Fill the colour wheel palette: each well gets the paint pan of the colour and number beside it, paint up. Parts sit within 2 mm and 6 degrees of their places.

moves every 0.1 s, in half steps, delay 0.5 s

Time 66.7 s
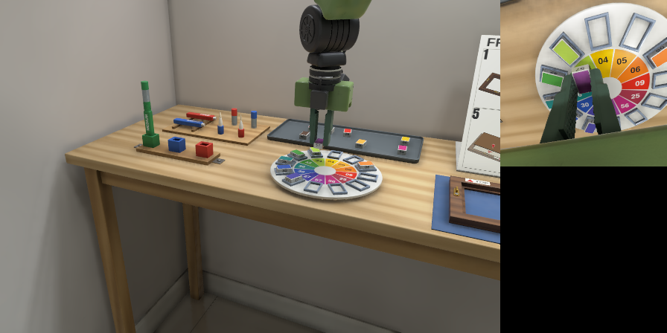C524 R533579449500600501592500460018e559428381

R490514455
R494514472
R497510489
hold
hold
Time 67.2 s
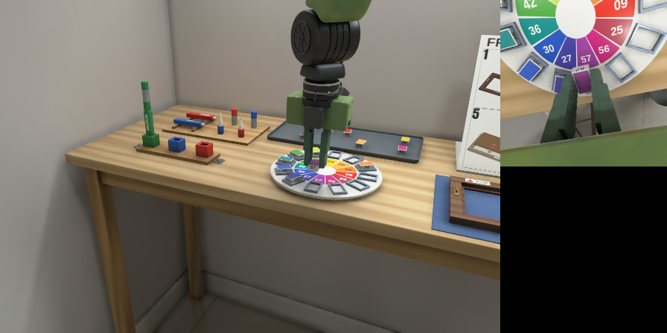C524 R526580423500600501591500458018e552418369

hold
R501508499
R501518499
R501522499
R500516500
R500510500
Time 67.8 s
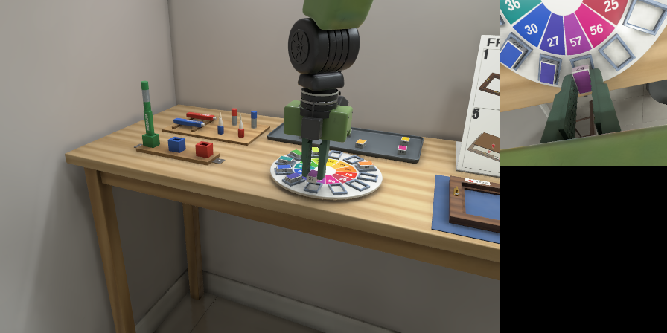C524 R525582418500600500591500458018e550418368

R500508500500500500510
R500506500500500500508
hold
hold
R500498500
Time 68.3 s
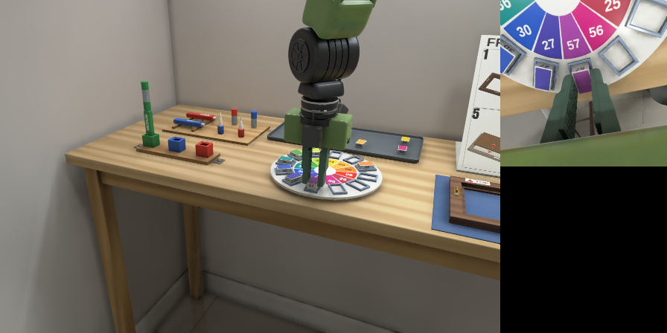C524 R525586418500600500591500458018e549420370

R500490500
R501480501500500500508
R510474510
R523472519
R545476537
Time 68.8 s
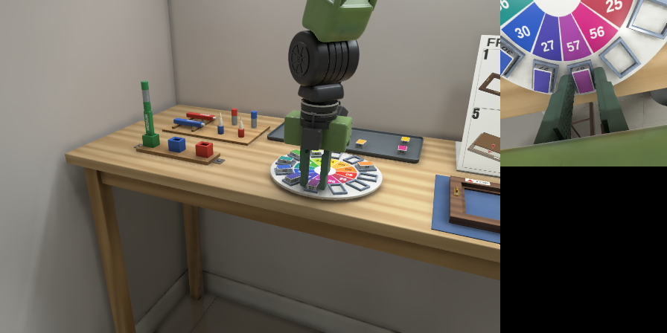C524 R525587418500600500591500458026e548421370

R565482554500498500500
R575490563
R578494566
R579498565
R581500566500498500500
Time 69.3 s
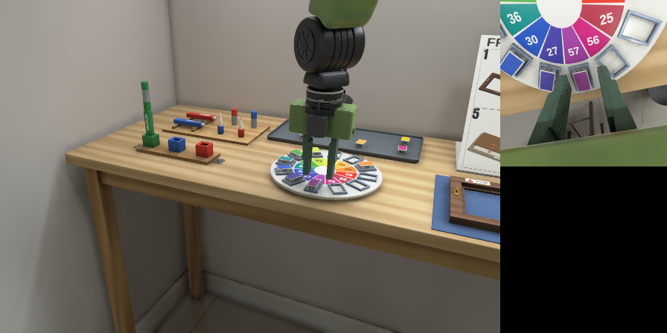C524 R529581421500600500591500458034e552418369

R578500566
R578500566
R578500566
R579500565
R578502566500498500500
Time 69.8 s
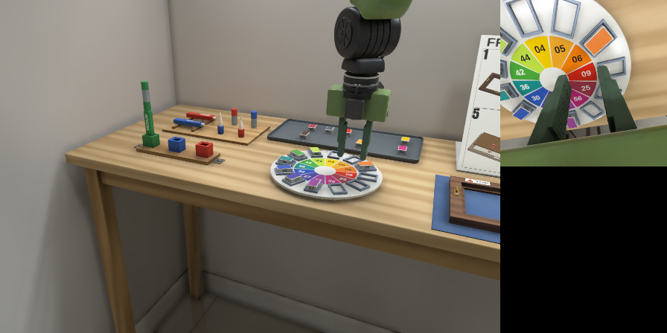C524 R549579438500600500591500459034e566419376

R574502562
R563506552501498499500
R549506541
R533508529
R520508516
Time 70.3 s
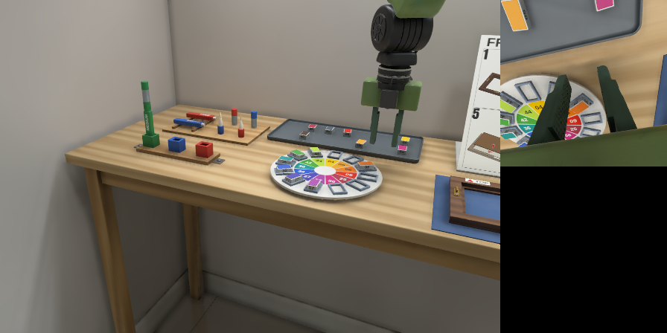C524 R570579455500600500592500460034e581424384

R509506508
hold
R500500500
hold
R500502500
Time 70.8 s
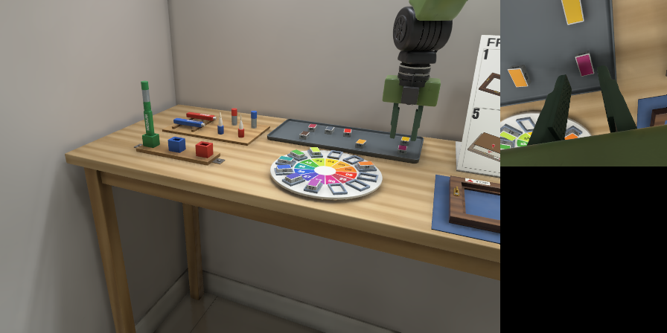C524 R584581466500600500592500462034e591430390

R499512499
R500522497
R500528497
R500528500
R500524500
R500516500
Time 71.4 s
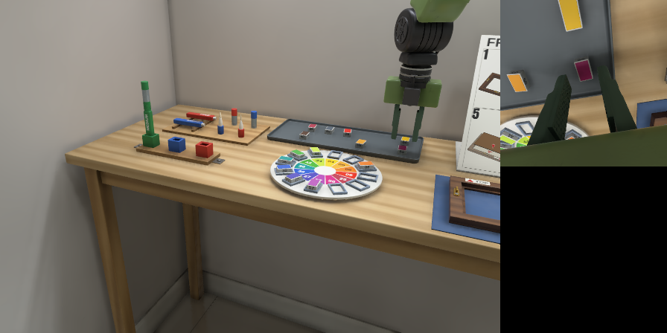C524 R585582467500600500592500462034e592431391

R500508500
hold
R500500500500500500479
hold
hold
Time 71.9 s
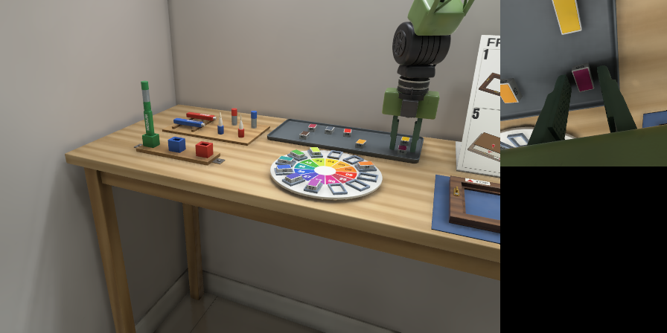C524 R585588466500600500592500462034e591435394

hold
R500498500
R500486500500496500500
R499474499500494500500
R490468490500490500500
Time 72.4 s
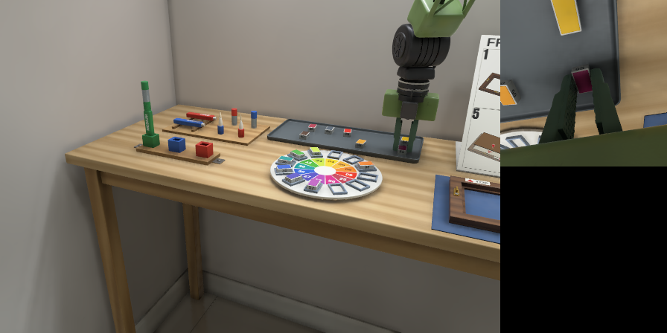C524 R585589466500600500592500462018e591435394

R478468476500486500500
R458470454500482500500
R440476435500482500500
R427486425499484499500
R426492421497484500500
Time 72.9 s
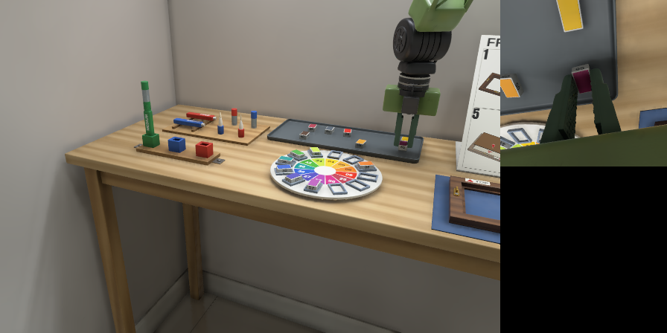C524 R584585466500600500593500464018e591433393

R425496420499484501500
R425498420499484501500
R425500420500484500500
R426502421500484500500
R427500423500484500500
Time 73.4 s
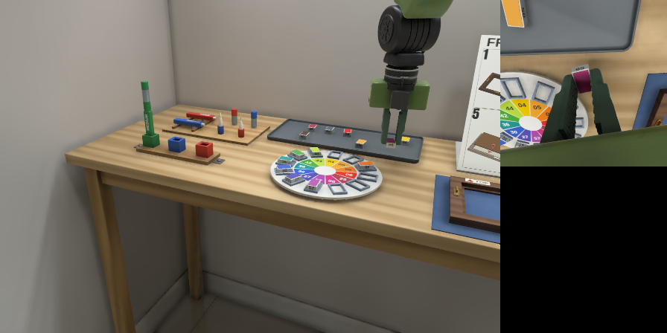C524 R570579451500600500598500479018e583424384

R429504427497484500500
R441508438497482500500
R454512450500484500500
R469514465500488500500
R480512481499490501500
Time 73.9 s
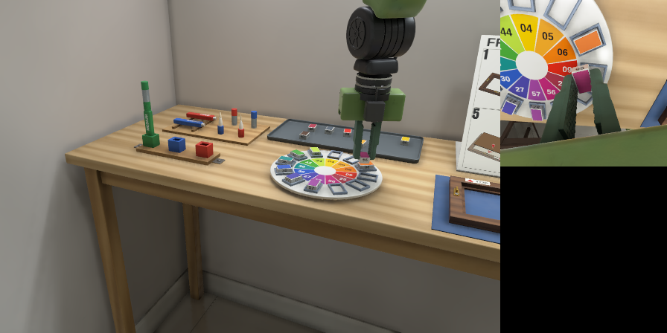C524 R550579430500600501600500494018e569417374

R491510492499494501500
hold
hold
hold
R500508500
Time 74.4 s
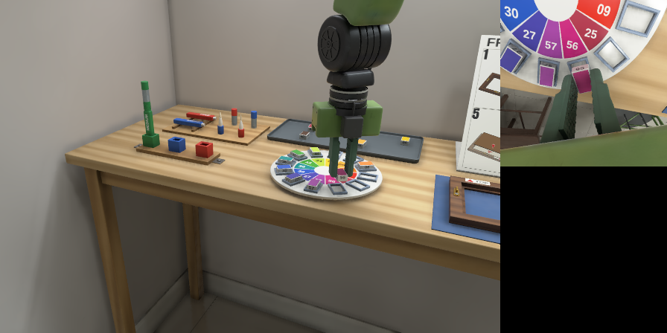C524 R537582417500600500600499508018e557415368

R501516499
R501520499
R500518500
R500512500
R500508500500500500510
R500502500500500500509
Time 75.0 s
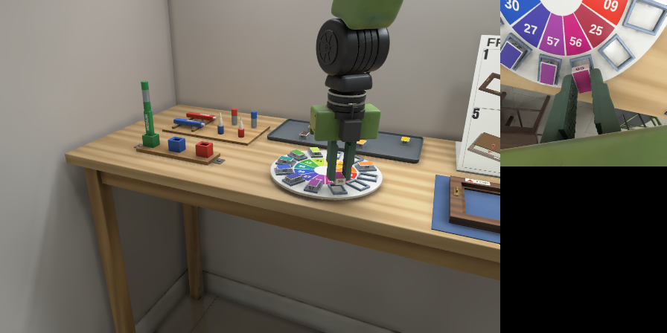C524 R536583416500600500600500509018e556416369

hold
hold
R500498500
R500490500500502500500
R500480503500504500507
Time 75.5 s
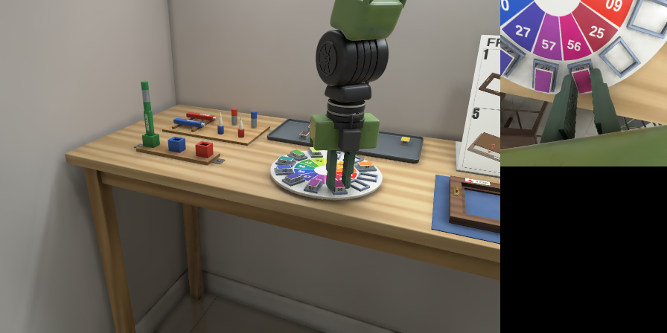C524 R537587416500600500600500509020e555419371

R500474514500508500500
R501474531500512500500
R501478559500512500500
R499482588500512500500
R500490602500512500500
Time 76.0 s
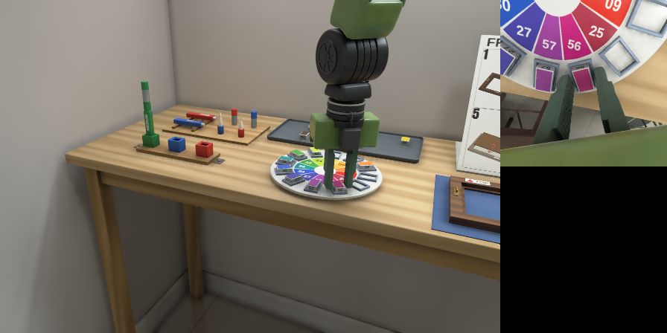C524 R536586416500600500600500508028e556418371

R501494606500512500500
R500496608503512500500
R500500608503512500500
R500500605500512500500
R501502606500512500500
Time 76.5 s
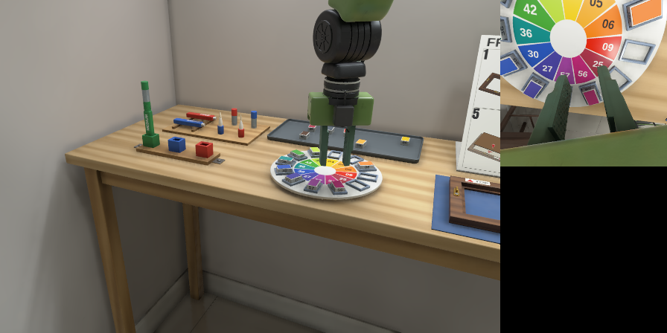C524 R537580431500600499600500498034e559418372

R500502608501512501500
R500500608501512501500
R500500608501512499500
R498502606501510499500
R500502605501512501500
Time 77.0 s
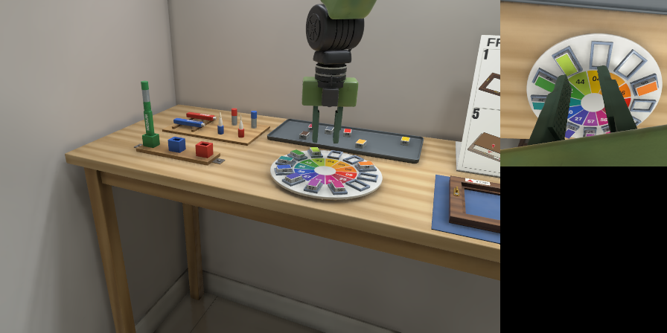C524 R537579460500600499599500487034e561430384

R501504600501512501500
R501506586503512500500
R499508568503510500500
R500508544501510501500
R499510527500506500500
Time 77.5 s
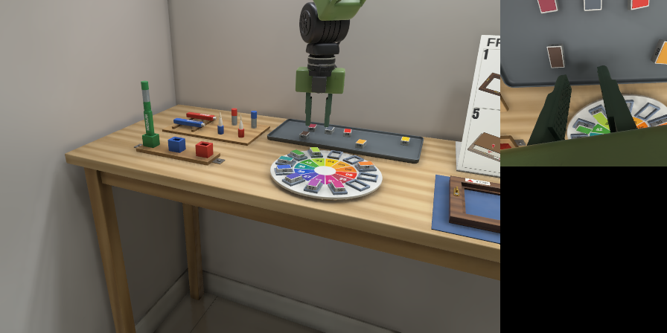C524 R537579488500600499597499477034e563447397

R500506511
hold
hold
hold
R500512500500502500500
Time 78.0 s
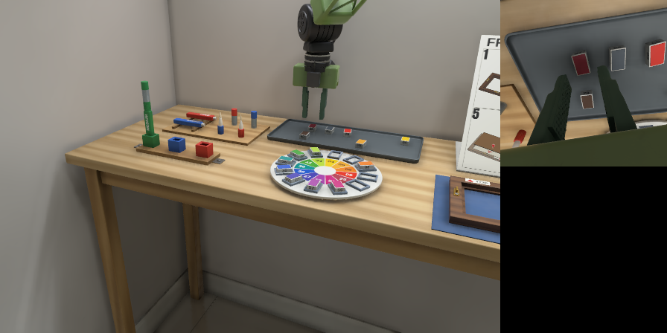C524 R538581506500600499594500467034e564464407

R501522501
R501532501
R500530500
R500522500
R500514500
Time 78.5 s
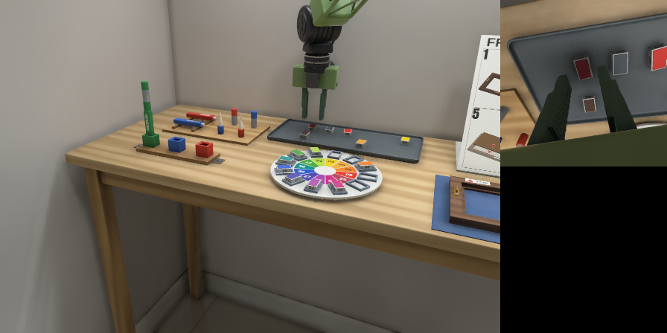C524 R538581507500600500594500466034e564466407

hold
hold
R500500500500500500478
hold
hold
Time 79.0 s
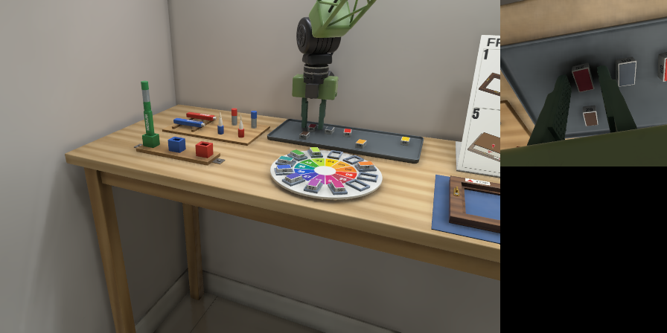C524 R538588507500600499594500466034e564470409

hold
R500498500
R500488500500496500500
R500474497500490500500
R501466487500484500500
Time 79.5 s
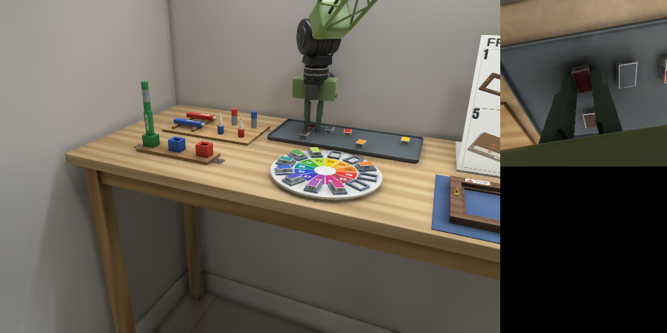C524 R538589507500600499594500466018e564470409

R504466470500478500500
R507472443500474500500
R509476418500474500500
R510484402500474500500
R512492398500474500500
